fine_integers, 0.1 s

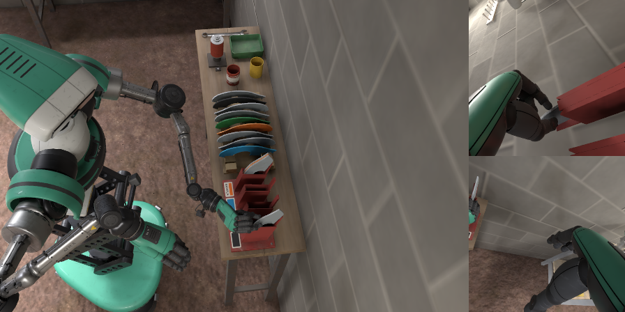R 368 -332 1249, 0 0 -100, 98 -21 0, 96, tips 15 -12 123, 21 106 124, 4 106 125, -13 107 122, -28 104 102. L 617 -125 986, 98 14 -14, -16 98 -15, 5, tips 15 -32 124, 16 -61 125, 6 -44 70, -10 -41 62, -22 -39 55. Base. Camera 524 -739 2384, 0 52 -85, 100 5 4
36832,-33198,124855,24404,19765,21,9600,1496,-1203,12307,2111,10564,12424,394,10633,12532,-1255,10668,12163,-2816,10436,10223,61707,-12489,98552,-2500,16946,-75,479,1452,-3245,12448,1560,-6086,12542,636,-4363,6962,-1011,-4058,6176,-2153,-3889,5545,0,0,0

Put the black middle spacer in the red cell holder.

36837,-33190,124859,24404,19765,20,9600,1492,-1200,12307,2112,10562,12425,393,10631,12533,-1256,10666,12164,-2816,10434,10224,61622,-12448,98529,-2500,16948,-73,532,1461,-3217,12452,1524,-6061,12544,632,-4426,7146,-1010,-4053,6365,-2129,-3908,5701,1,-5,-1
